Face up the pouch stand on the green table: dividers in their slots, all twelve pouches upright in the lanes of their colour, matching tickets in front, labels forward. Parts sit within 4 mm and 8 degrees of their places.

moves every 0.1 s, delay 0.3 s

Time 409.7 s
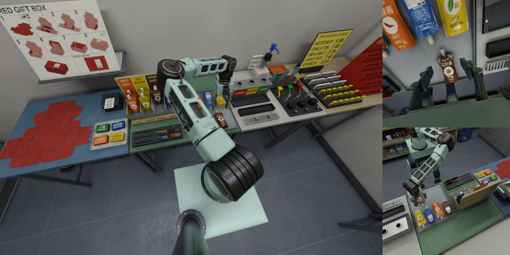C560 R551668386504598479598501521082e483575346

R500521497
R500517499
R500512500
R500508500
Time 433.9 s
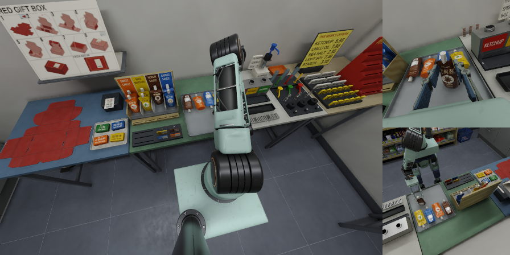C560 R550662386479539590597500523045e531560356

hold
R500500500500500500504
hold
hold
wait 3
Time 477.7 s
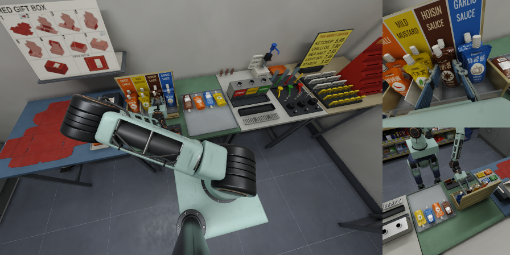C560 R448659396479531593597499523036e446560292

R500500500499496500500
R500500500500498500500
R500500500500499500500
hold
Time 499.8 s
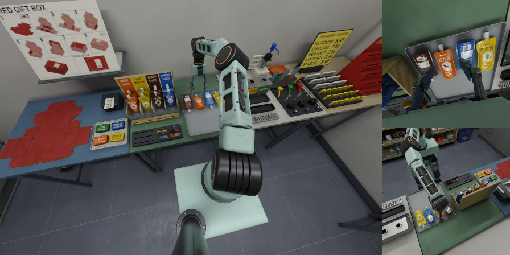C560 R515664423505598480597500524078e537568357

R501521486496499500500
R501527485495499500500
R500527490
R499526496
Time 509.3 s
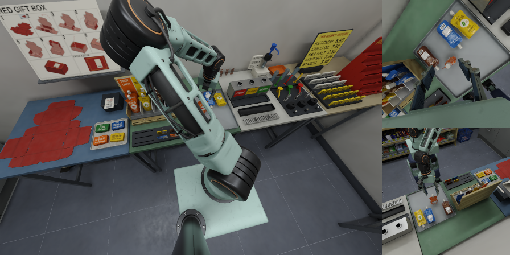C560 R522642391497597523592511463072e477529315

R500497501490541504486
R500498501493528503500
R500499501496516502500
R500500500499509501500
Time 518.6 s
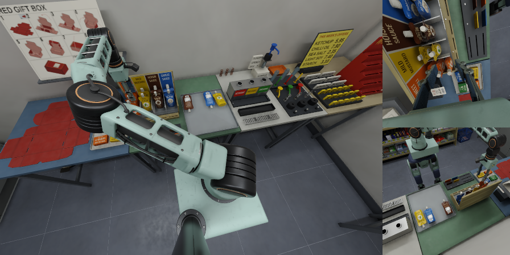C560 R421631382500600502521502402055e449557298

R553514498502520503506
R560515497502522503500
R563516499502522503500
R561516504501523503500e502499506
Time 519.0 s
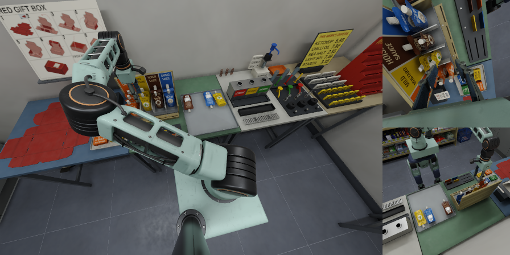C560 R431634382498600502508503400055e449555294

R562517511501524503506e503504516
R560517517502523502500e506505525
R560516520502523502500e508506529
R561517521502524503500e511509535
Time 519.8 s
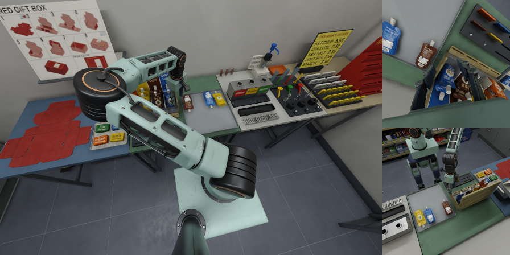C560 R485649390492599512440505420067e453554305

R560517521502524503506e526514539
R558516521503523503500e529514537
R554515519503521503500e529514533
R542510514502516502500
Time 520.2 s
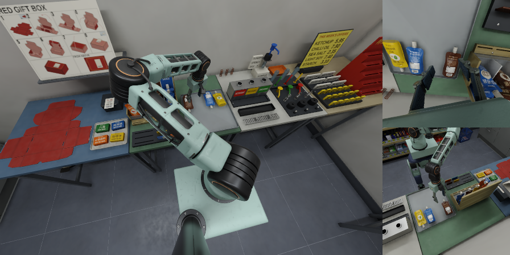C560 R511656399492598518415503447073e463559323

R526506509501510501500
R512503505501505500500
R506502502501503500500
hold
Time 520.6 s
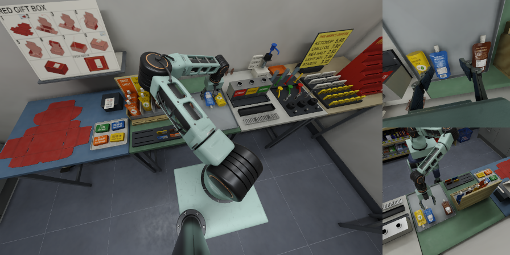C560 R534663407494597522403500475079e475564337

hold
hold
hold
R499506505506500501497
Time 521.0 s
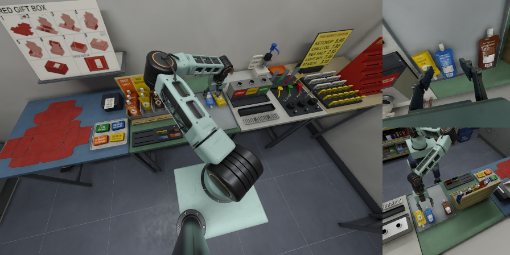C560 R538664408495597524402499481079e477565340

R497513510513500502494
R496520513518500504500e498509501
R497525514521500504500e499519504
R500527510516500502500e501524506
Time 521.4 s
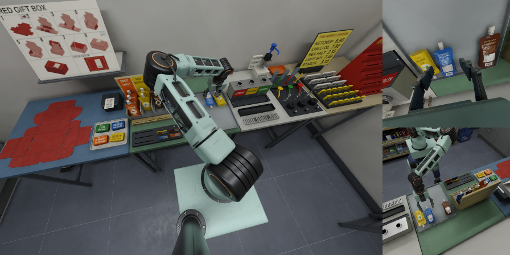C560 R537666410494595530402500481074e477565340

R501524504508500501500e501521505
R500520500e500517503
R500515498
R499509498
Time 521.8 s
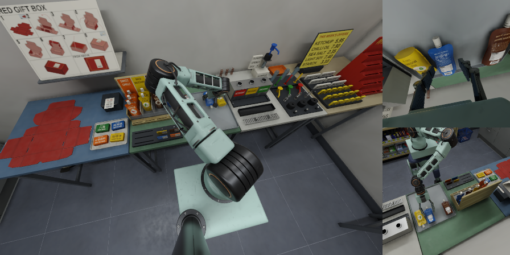C560 R537676415490585552402500480073e477572341

R500505498500500500485
hold
hold
hold
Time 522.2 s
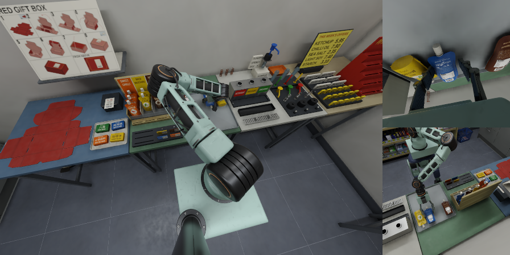C560 R537682414489584553402500481073e477577342

R500500500500500500490
R500499500500500500490
R500498500500500500490
R500498500500500500490
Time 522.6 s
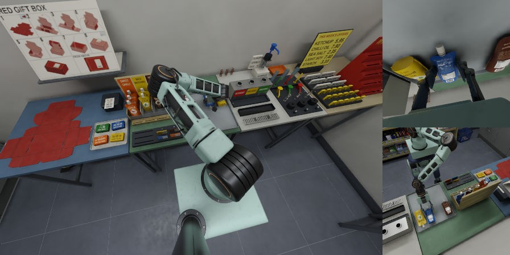C560 R537682414490584553402500481057e477577342

R500498500500500500491
hold
R499499500499500500500
R499497501495500499500
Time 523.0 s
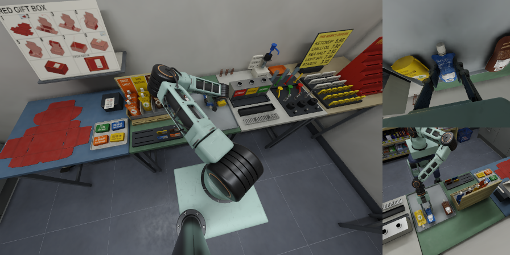C560 R537682414490584554402500481039e477577342

R499494503490499498500
R499489503483499497500e508485503
R500485500477500496500e509489504
R504484487477501495500e505494502
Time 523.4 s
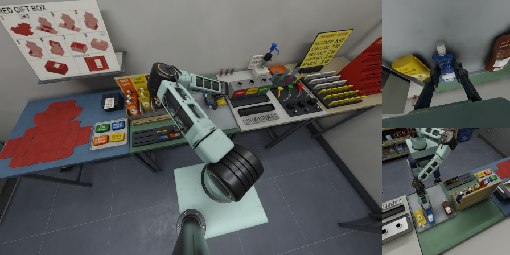C560 R537681414490587549402500481036e477575342

R508486471479500495500e501497500
R509488459482500496500e497495497
R510491453486500497500e493494494
R510493450488500498500e491497493
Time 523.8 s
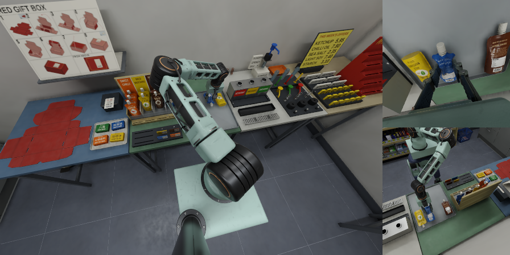C560 R537674410496598519402500481036e480571343

R510494450489500498500
R510495450488500498500
R509495450488500498500
R510494451488500498500
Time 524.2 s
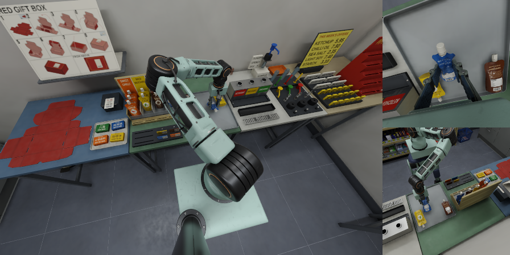C560 R542670390500600498402500481036e477569341

R510494451486500498500
R508494460482500497500e497513501
R505494472479500496500
R501494491475500495500
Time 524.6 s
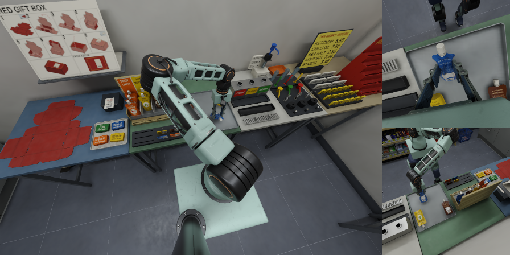C560 R546668368503598481402500481036e475567338

R499495508473500495500
R498498517473500495500
R496501520474500495500
R496503520475500496500
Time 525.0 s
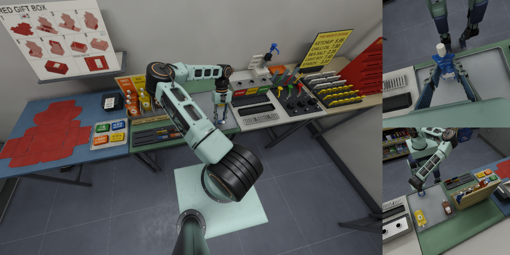C560 R547665360509586450402500481036e475574340

R497505517479500497500
R498504510487500498500
R498503504494500500500
hold
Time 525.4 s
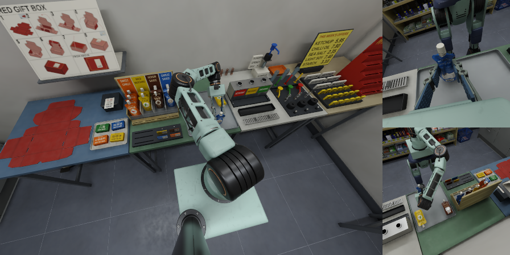C560 R546665369515559421402500481036e492591351

R500501501500501500500
hold
hold
hold
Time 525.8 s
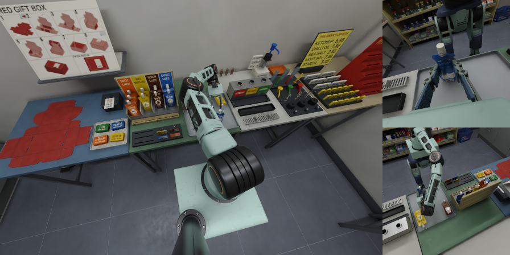C560 R546666371516551416402499481036e502599354

R499500500
hold
hold
hold
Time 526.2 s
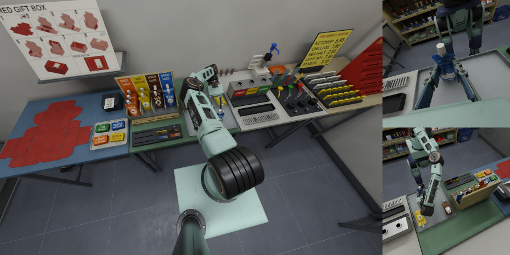C560 R546666371516551416402500482036e502599354

hold
hold
hold
hold
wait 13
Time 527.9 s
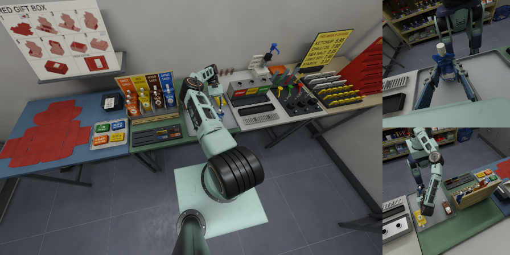C560 R545666371516551416402500481036e502599354

hold
hold
hold
hold
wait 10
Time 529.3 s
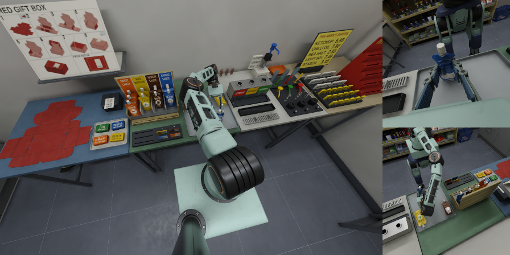C560 R545666371516551416402500481036e502599354

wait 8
R500501500
R500502500500500500503
R500502500
R500502500500500500504
hold
R500501500500500500504
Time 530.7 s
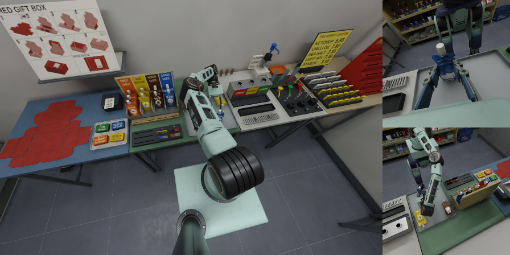C560 R545667371516551416402500481040e502599354

hold
R500501500500500500504
hold
R500501500500500500505
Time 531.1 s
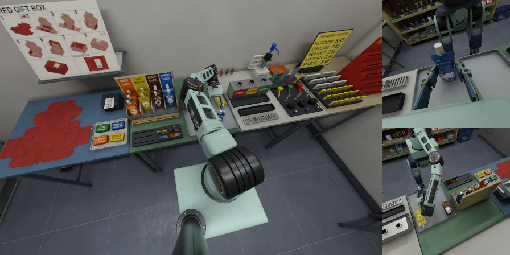C560 R545667371516551416402500481048e502600354

R500502500
R500502500500500500504
R500502500
R500502500500500500510
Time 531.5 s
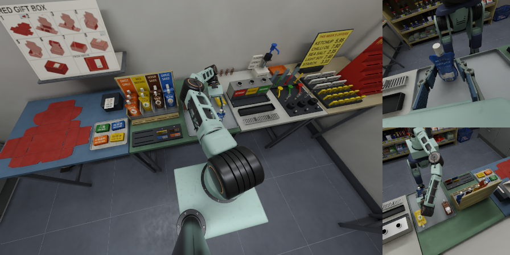C560 R546667371516551416402500481057e503600354

R500502500
R500502500500500500518
hold
hold
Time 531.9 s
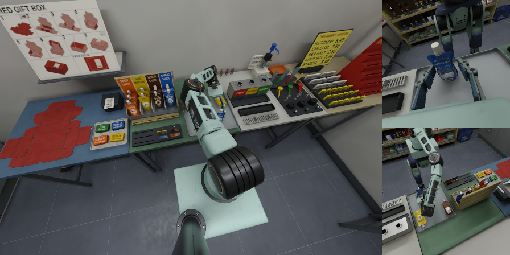C560 R546668371516551416402500481071e503601354

hold
R500499500
R500496500503500501500
R500491500508500502500
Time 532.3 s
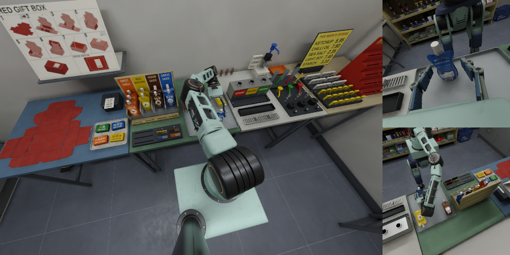C560 R546669371516551415402500481085e503601354

R500480499516500503500
R500471499523500504500
R500466498527497507500
R500464498528493509500
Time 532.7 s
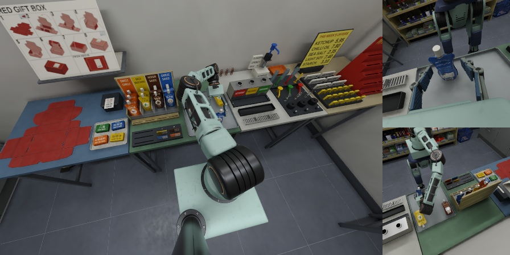C560 R546666371515559420402499482085e499597353

R500464498528486512500
R500468496525476515500
R501477496519467514488
R501484498514460512500
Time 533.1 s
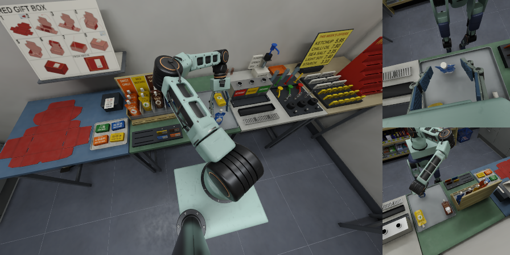C560 R546651370509587452404496474085e482571344

R500490498509456510474
R500494498507454508500
R501495499506453506478
R501495499506454506500
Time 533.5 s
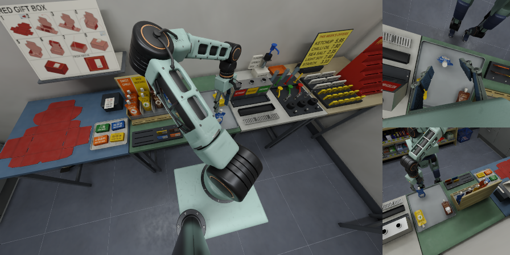C560 R546642368505598482432491427074e478544330

R500496499506459505486
R500498499504472503500
R500499500502484502500
R500499500501492501500
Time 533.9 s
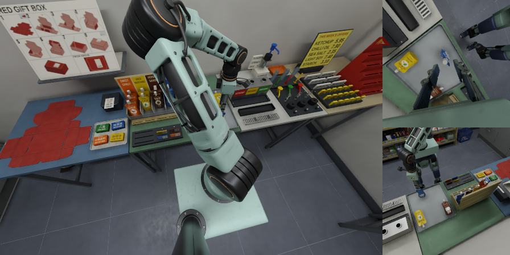C560 R546640367502600496496496400044e485528322

R500499500500496501500
hold
R500501500500500500500
hold
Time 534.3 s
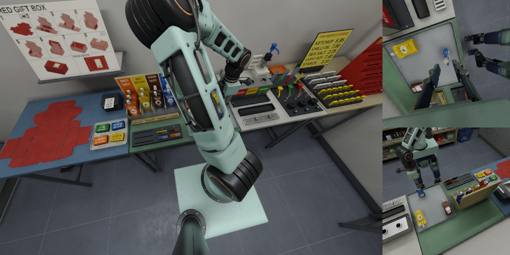C560 R546640367499600499519499402039e490522319

hold
hold
R501504501500505500500
R503510501500510500500
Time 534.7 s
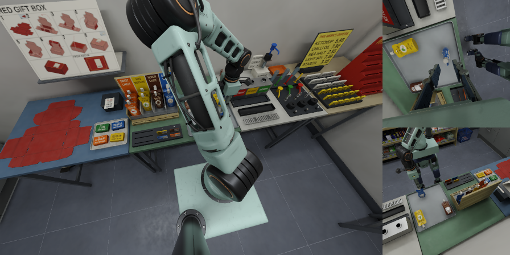C560 R546640367499600499520499402039e491522319

R503519501500512500500
R502528501500511500500
R501533500
R501534500500502500500
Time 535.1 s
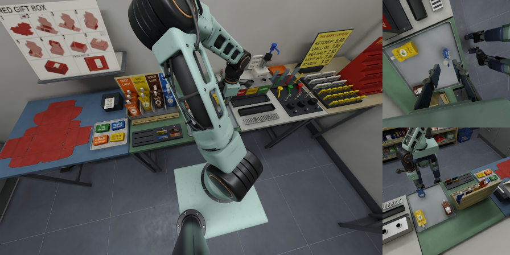C560 R547643368499600499510499401039e490523321

R501529500
R500524500
R499515500
R500507501501500500470
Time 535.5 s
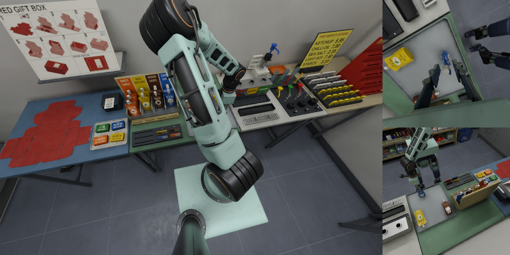C560 R547657367499600499502499400039e491531329

hold
hold
R500500500
hold
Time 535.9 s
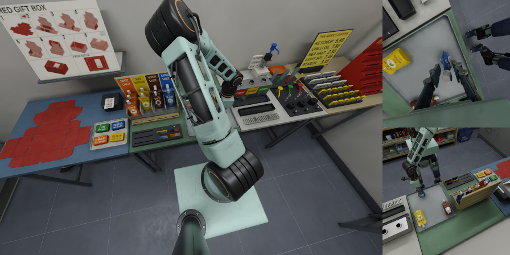C560 R547663368499600499502499400031e492534333

hold
R500498500
R500496500
R500493500
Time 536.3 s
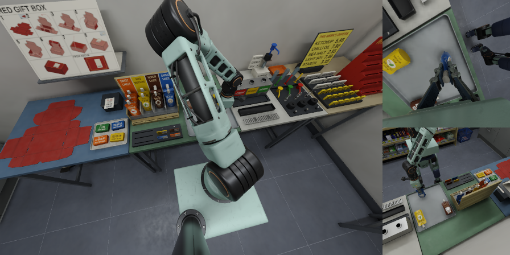C560 R547663368499600500502500400010e492535333

R500484499
R498475500
R491469503500499500500
R481469506
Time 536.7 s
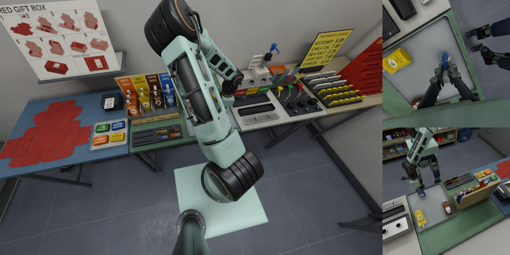C560 R547661368499600500502500400010e492534332

R465474511500498499500
R452479515500496499500
R445482516500496500500
R445483517500496501500
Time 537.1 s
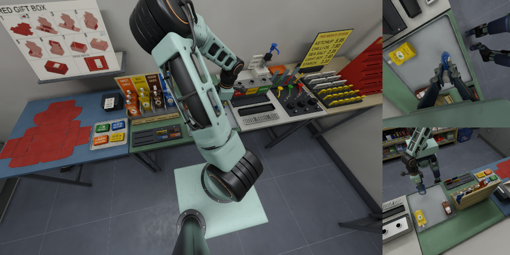C560 R541648369499600500503500400010e488527324

R445485517500496501500
R446487517500496500500
R446491517500496500500
R447496516501496501500
